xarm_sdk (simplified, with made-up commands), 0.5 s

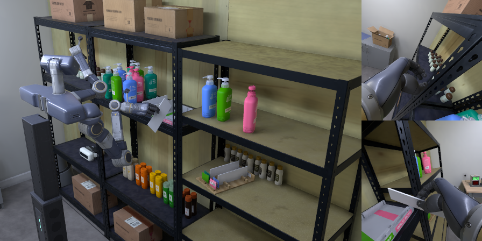R 498 -238 414, 84 -24 -48, -1 -90 44, 0, tips 15 40 124, 24 54 125, 7 54 126, -10 43 56, -22 42 51. L 501 551 607, 83 28 -48, 32 -95 0, 12, tips 15 -33 124, 24 -61 126, 6 -60 125, -9 -40 65, -21 -39 59. Base. Camera -778 -1760 1139, 65 67 -37, 72 -69 0
right.set_servo_cartesian([497.7, -237.7, 413.9, 137.9, -49.3, 34.0])
right.set_gripper_position(0)
right.move_thumb(15.0, 40.1, 124.4)
right.move_index(23.9, 53.8, 125.2)
right.move_middle(7.0, 53.9, 125.8)
right.move_ring(-10.0, 43.2, 55.8)
right.move_little(-21.7, 41.6, 51.3)
left.set_servo_cartesian([501.4, 551.0, 607.0, 179.4, -61.2, 19.0])
left.set_gripper_position(109)
left.move_thumb(15.0, -33.3, 124.2)
left.move_index(24.0, -60.8, 125.6)
left.move_middle(6.5, -60.3, 125.4)
left.move_ring(-9.5, -40.3, 65.4)
left.move_little(-21.1, -39.3, 59.5)
base.move(0.0, 0.0, 0.0)

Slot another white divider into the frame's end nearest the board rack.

right.set_servo_cartesian([605.8, -209.1, 462.5, 140.8, -48.9, 30.8])
right.move_thumb(16.8, 56.5, 118.0)
right.move_index(21.9, 45.3, 121.7)
right.move_middle(5.7, 44.1, 120.9)
right.move_ring(-10.1, 43.4, 55.6)
right.move_little(-21.0, 40.7, 52.0)
left.set_servo_cartesian([500.9, 550.4, 607.4, 179.5, -61.3, 18.9])
left.set_gripper_position(111)
left.move_thumb(15.0, -33.5, 124.2)
left.move_middle(6.5, -59.9, 124.8)
left.move_ring(-9.5, -40.4, 65.3)
left.move_little(-20.9, -39.2, 59.0)
base.move(-0.1, 0.0, 0.0)
